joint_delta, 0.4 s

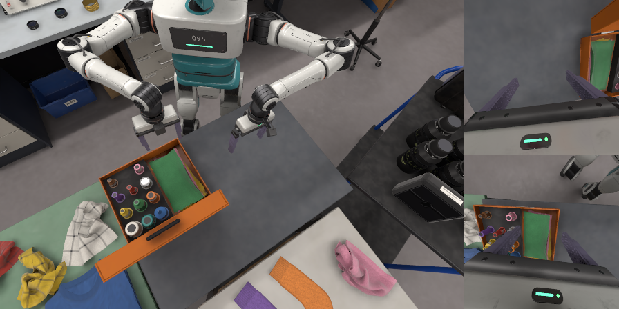R joints 106 23 -92 85 -79 97 -148, 494 -98 1041, 3 -4 -100, -51 86 -5, 110. L joints 116 51 -108 109 -74 79 -88, 454 208 1012, 9 -11 -99, 60 -79 15, 128. Torso joints 363. Base. Camera 863 147 1849, -39 1 -92, -8 100 5

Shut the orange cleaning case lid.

R500500500500500500501500 L501504500503501504499500
